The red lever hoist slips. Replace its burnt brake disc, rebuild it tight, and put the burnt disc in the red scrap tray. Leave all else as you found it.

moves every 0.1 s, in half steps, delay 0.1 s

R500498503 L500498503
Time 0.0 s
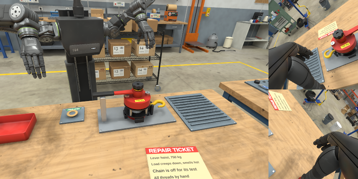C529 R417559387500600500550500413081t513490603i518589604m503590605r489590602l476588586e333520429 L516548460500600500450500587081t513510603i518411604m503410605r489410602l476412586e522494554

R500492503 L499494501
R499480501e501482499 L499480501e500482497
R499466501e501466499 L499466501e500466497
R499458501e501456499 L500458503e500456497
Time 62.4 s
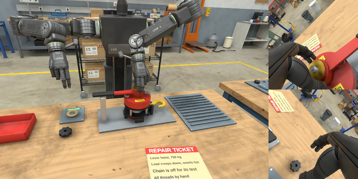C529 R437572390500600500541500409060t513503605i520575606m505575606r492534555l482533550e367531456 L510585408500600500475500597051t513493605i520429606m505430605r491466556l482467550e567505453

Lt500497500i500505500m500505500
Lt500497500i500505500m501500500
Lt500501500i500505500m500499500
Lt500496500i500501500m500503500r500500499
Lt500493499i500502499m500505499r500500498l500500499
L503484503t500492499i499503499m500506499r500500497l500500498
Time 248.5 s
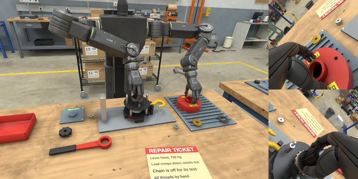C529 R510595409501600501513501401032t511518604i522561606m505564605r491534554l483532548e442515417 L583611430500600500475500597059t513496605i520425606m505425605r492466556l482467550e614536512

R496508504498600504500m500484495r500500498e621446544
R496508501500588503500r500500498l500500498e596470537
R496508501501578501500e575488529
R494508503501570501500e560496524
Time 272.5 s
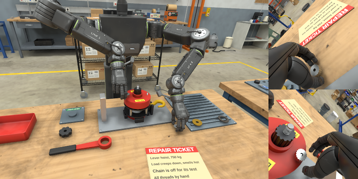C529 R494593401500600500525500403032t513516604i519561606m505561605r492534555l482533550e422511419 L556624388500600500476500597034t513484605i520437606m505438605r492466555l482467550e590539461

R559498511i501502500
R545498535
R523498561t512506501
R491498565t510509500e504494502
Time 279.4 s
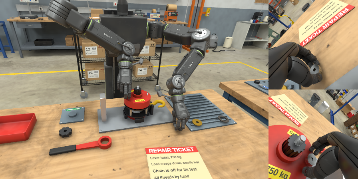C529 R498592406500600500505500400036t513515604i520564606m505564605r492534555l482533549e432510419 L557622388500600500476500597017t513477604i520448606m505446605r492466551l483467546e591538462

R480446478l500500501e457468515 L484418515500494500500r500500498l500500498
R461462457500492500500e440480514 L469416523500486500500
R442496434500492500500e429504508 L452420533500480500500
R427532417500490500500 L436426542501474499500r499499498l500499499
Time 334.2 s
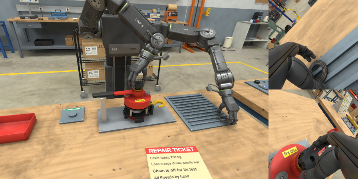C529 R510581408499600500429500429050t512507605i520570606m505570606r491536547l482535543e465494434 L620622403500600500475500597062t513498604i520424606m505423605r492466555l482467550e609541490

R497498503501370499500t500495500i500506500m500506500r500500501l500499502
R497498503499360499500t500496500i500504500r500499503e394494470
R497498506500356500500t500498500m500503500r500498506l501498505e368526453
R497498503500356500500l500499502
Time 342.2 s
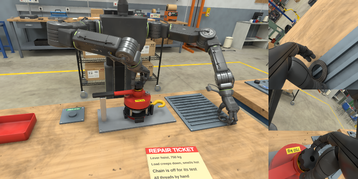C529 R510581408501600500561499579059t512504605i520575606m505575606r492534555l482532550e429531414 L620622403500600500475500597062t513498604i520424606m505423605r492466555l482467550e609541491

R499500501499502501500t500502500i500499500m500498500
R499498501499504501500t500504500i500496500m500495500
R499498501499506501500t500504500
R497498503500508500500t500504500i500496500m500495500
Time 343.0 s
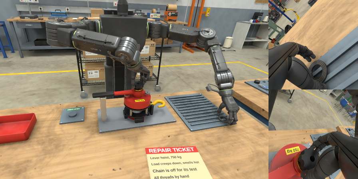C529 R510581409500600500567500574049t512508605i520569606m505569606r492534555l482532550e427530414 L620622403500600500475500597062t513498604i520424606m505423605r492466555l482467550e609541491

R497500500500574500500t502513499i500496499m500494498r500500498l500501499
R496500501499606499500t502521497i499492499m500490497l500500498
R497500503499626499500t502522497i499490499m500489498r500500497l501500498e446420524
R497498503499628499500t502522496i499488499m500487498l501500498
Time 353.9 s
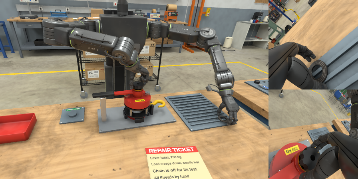C529 R510582408500600500566500575060t512503604i520575606m505575605r492534555l482533550e428530414 L620622403500600500475500597062t513498604i520424606m505423605r492466555l482467550e609541490

R497498503500494500500
hold
hold
R499498501500502500500t500505500i500497500m500496500
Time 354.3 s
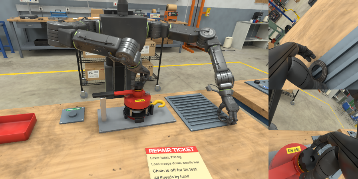C529 R510581408500600500561500579060t512503604i520575606m505575605r492534555l482533550e429530414 L620621403500600500475500597062t513498604i520424606m505423605r492466555l482467550e609541490

R499498501500504500500t500506500i500496500m500495500
R497498503500506500500i500496500m500495500
R497500503500508500500t500505500i500496500m500495500
R497500503500508500500t501500500i500496500m500495500
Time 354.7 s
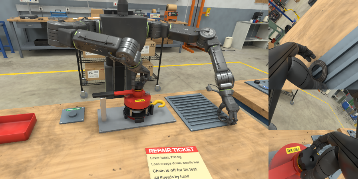C529 R510581408500600500563500577050t512508604i520570606m505570605r492534555l482533550e428530414 L620622403500600500475500597062t513498604i520424606m505423605r492466555l482467550e609541490

R497500503500510500500t501500500i500495500m500495500
R497498503500520500500t501501500i499500500m500499500
R496498501500538500500t501510500i499497500m500497500r500500499e474484504
R496500498499574501500t502519498i499494499m500494498r500500497l501500498
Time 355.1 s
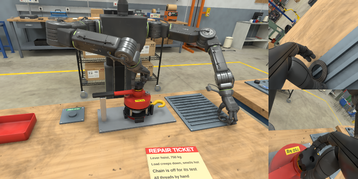C529 R510581409500600500569500573049t512507604i520569606m505568605r492534555l482533550e426530415 L620622403500600500475500597062t513498604i520424606m505423605r492466555l482467550e609541490

R496500501499606501500t502524497i499490499m500490498
R497500503499626499500t502521497e449418525
R497498503499628499500t502521496i499488498m499488497r500500498l501500498
R497498503499620496500r500500498
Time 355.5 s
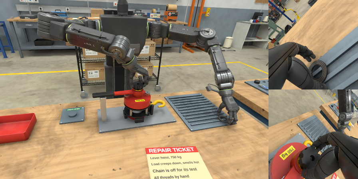C529 R510582408498600499599502514046t512510604i520569605m505569605r492534552l482533548e418517418 L620621403500600500475500597062t513498604i520424606m505423605r492466555l482467550e609541490

R497498503500606497500r500500498l500500498e535378538
R497498506500596497500e529432523
R497500506501602499500t502522496i499489499m500489498r500500498l500500498e524486503
R497498503499620499500
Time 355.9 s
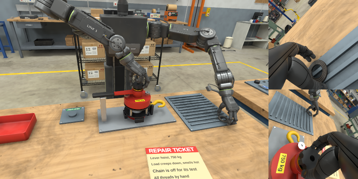C529 R510582408498600500593502463045t511510604i520568605m505568605r492534550l482533546e422503423 L620622403500600500475500597062t513498604i520424606m505423605r492466555l482467550e609541490

R499498501497636497500
R499498501496642498500r499501498l500501499e598492495
R500498503497644500500e621480506
R500498503499644501500e642460528
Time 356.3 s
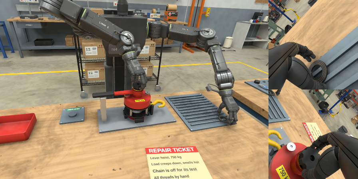C529 R510582408500600501543501410045t511511604i521569605m505569605r492535548l482534544e434502422 L620621403500600500475500597062t513498604i520424606m505423605r492466555l482467550e609541490

R500498503499646501500e656444553
R499498501497646503500r500501499l500501499e645460555
R497498503497646503500e632480553
R497498503499644501500t506522497e622492557
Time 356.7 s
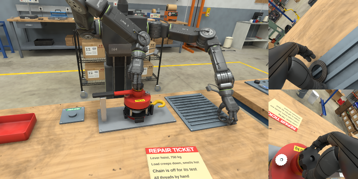C529 R510582408501600500463501407045t509510604i521568605m505568605r491535547l482535543e457496429 L620622403500600500475500597062t513498604i520424606m505423605r492466555l482467550e609541490

R497496503499616501500e601492554
R498496504500572500500
Rt510523496i497491499
hold
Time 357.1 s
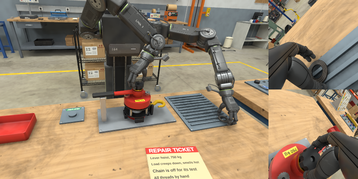C529 R510582408500600500417500444045t507510604i522567605m506568605r491536547l482535543e469494436 L620622403500600500475500597062t513498604i520424606m505423605r492466555l482467550e609541490

Rt512523496i497490499m499488497
hold
Rt508516498i498493499m499491498
R497498503500500500500t502504500i499498500m500497500
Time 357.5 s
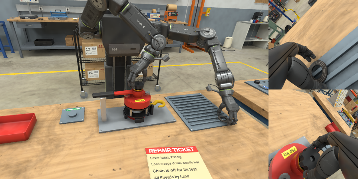C529 R510582408500600500416500446045t509510604i521568605m506568605r491536547l482535543e469494436 L620622403500600500475500597062t513498604i520424606m505423605r492466555l482467550e609541490

R497498503500494500500t499499500i500501500m500501500
R497498503500480500500t499498500i500501500m500501500e489504491
R497498503500462500500t500498500i500502500m500502500e474506480
R496500501501434501500t500498500i500502500m500502500e447514462
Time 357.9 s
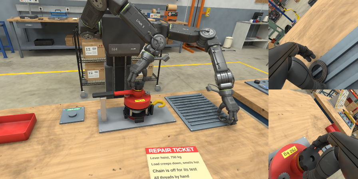C529 R510582408500600500420500440049t508508604i521570605m506570605r491536547l482535543e468494435 L620622403500600500475500597062t513498604i520424606m505423605r492466555l482467550e609541490

R497500500500408500500t501494500i500505500m500506500r500500501l500500501e424516453
R497500500500392500500t503495500i499505500m500505500r500499503l500498502
R499498501499394499500t504497500i499503500m500502500r500497504l501498505
R498496504499426499500r500499505l500499503
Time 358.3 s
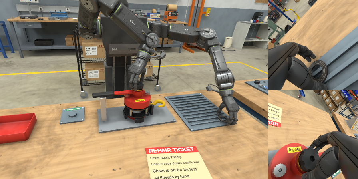C529 R510582408499600500459500409059t510503604i521575606m506576605r492535549l481534544e455495429 L620622403500600500475500597062t513498604i520424606m505423605r492466555l482467550e609541490

hold
Rt501500500r500500502l500500501
R499500501500496500500r500500502
Rl501500501
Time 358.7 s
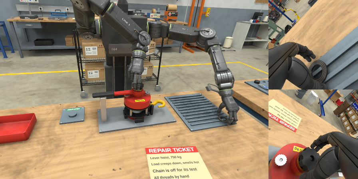C529 R510581409500600500482500402059t512503604i520575606m506575605r492534553l482533547e452494428 L620622403500600500475500597062t513498604i520424606m505423605r492466555l482467550e609541490

Rr500500502l500500501
Rt501501500r500500502l501499502
R497498503501502499500t500506500i499496500m499495500
R499498501501504499500
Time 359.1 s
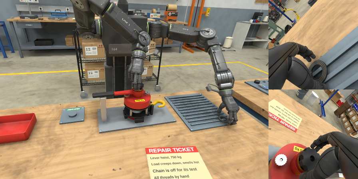C529 R510582408500600500483500401059t512504604i520575606m506575605r492534555l482533549e451494428 L620622403500600500475500597062t513498604i520424606m505423605r492466555l482467550e609541490

R497498500500506500500t500506500i500496500m500495500l500500501
R497500500500508500500t500505500i500496500m500495500
R496500501500508500500t501500500i500496500m500495500
R497500503500508500500i500495500m500500499
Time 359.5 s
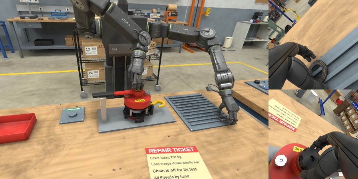C529 R510582408500600500480500402048t512508604i520570606m505569606r492534556l482533550e452495428 L620622403500600500475500597062t513498604i520424606m505423605r492466555l482467550e609541490

R497498503500516500500t501505500i500499500m500498499
R497498503500528500500t501514499i499496500m500494499r500500498l500501498
R497498503500550500500t501522497i499492499m500490498l501500498e539506510
R499498501500570500500t502522497i499490499m500488498r500500497l501500498
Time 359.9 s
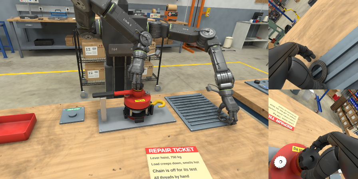C529 R510582408500600500469500405047t511510604i520569606m506569605r492534555l482533549e455495429 L620622403500600500475500597062t513498604i520424606m505423605r492466555l482467550e609541490

R499498501499584501500t505522496i499489498m499487497l501500498e567506523
R499498501499592501500t508522496r500500498e575498535
R497498503499576499500t512522496r500500498l500500498e566492537
R497498503499548499500t514522496r500500498l500500498
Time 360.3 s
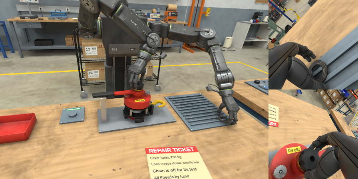C529 R510582408499600500430500428044t505511604i522567605m506568605r492534552l483533547e465495433 L620622403500600500475500597062t513498604i520424606m505423605r492466555l482467550e609541490

hold
Rt517521497i496489499r500500498l500500498
hold
Rt519522497r500500498l500501498
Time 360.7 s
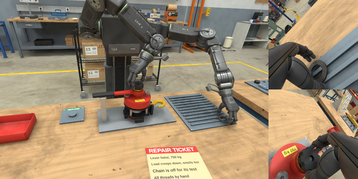C529 R510582409500600500421500439043t504512604i521568605m505568605r492534550l482533545e467495435 L620621403500600500475500597062t513498604i520424606m505423605r492466555l482467550e609541490

Rt514516498i498492499m499492498l500501499 Lt500497500i500502500m500504500
Rt504505500i500498500m500498500r500500501l500500501 Lt500495500i500504500m500505500
Rt499500500i501500500m500501500 Lt500495500m500505500
Rt499499500i500501500m500501500 Lt500495500i500504500m500505500
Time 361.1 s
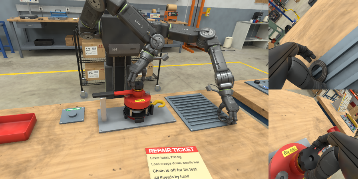C529 R510582409500600500421500439045t505511604i521569605m505568605r492533549l482534544e467495435 L620622403500600500475500597056t513495604i520427606m505427605r492466555l482467550e609541490

Rt500498500i500502500m500502500 Lt500501500i500504500m500505500
Rt501498500i500503500m500502500 Lt500501500i500504500m500505500
Rt502493500i500506500m500506500r500500501l500500501 Li500504500m500505500
Rt505494500i499506500m500506500r500500502l501499502 Li500504500m500505500
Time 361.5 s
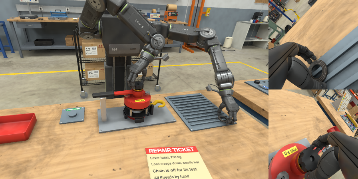C529 R510582408500600500421500439052t505507604i521572605m505572605r492533550l482533545e467495435 L620622403500600500475500597050t513496604i520432606m505434605r492466555l482467550e609541490

Rt506496501i499503500m500504500l501499502 Li500505500m500505500
Rt506499501m500501500r500500502l501499502 Lt500499500i500505500m500502500
Rr500500502 Li500505500m500499500
Rl500500501 Li500506500
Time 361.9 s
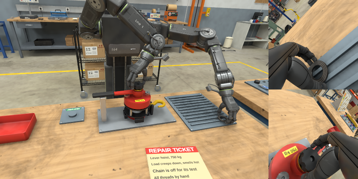C529 R510582408500600500421500439060t511503605i521576605m505576605r492533553l483532547e467495435 L620622403500600500475500597048t513497604i520436606m505436605r492466555l482467550e609541490

Rt501500500r500500502l500500501 Lt500495500i500502499m500502499
Rl500500501 Lt500489500i500504499m500505499r500500498l500500498
Rl500500501 Lt501484500i499505499m500507499
Li499506499r500500497
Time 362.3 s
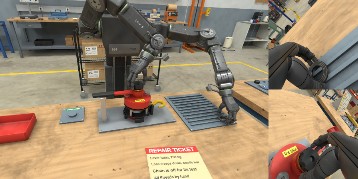C529 R510582408500600500421500439060t512503605i521576605m505576605r492533555l482532549e467495435 L620622403500600500475500597046t512495604i520437605m505437605r492466554l482467549e609541490

Li499508499m500507499l501500498
Rl500501501 Lt501486499r500500498
R499494501 L497494503m500507498r500500498l501500498
R499478501500496500500e497486508 L497476503
R493456501500490500500e488472514 L493454501r500500498l500500498
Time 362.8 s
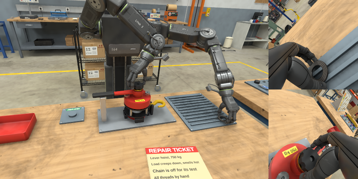C529 R510581408500600500421500439060t512503605i521576605m505576605r492533555l482533550e467494435 L620621403500600500475500597045t513495605i520437606m505437605r492467551l483467546e609540491

R479436498500482500500 L479432500500502500500
R461430492500474500500 L457422501500504500500r500500498l500500498
R437448484500466500500 L429424500500508500500e504468513
R417472481500458500500 L404432498500510500500e501472504
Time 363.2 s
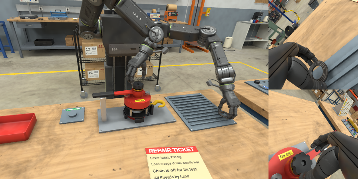C529 R507572408500600500428500431060t512503605i521576605m505576605r492533555l482533550e459486437 L616611403500600500476500597045t513495605i520437606m505437605r492467549l482467544e611536494

R406492477500454500500 L387440498500510500500e499472499
R401500477500452500500 L378442497500510500500r499499499l500499499e496474493
R402502478500452500500 L376440497500512500500
R400502480500450500500 L374440498501512501500
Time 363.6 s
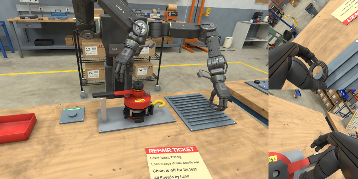C529 R492570403500600500448500415060t512503605i520576605m505576605r492533555l482533550e440482437 L598601402501600500481500598045t513495605i520437606m505437605r492466548l482466544e610531494

R400502480501450501500e360514492 L374440498501512501500
R401502477500450500500e343538488 L374442498501512501500
R401504477500452500500e329564491 L376442497500512500500r500499499l500499500
R401506477500452500500e321586503 L376442497500512500500
